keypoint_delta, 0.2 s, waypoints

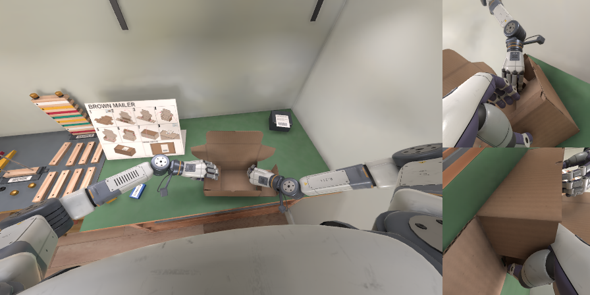R 168 686 330, 2 70 71, -100 -1 3, 0, tips 12 37 124, 21 49 125, 3 48 123, -12 49 120, -27 49 108. L -54 630 279, 48 87 10, -88 48 6, 56, tips 14 -10 125, 21 -81 125, 4 -81 125, -12 -82 122, -27 -84 109. Base. Head -9 54. Camera 705, 0 81 58, 100 0 0

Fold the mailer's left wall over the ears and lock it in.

R503516495500497505500497505t509543475i497475486m502492495r500499500l500500500 L519509491482495519462524518t501495500i500500500m500500500r500500500 B500500500 E500500
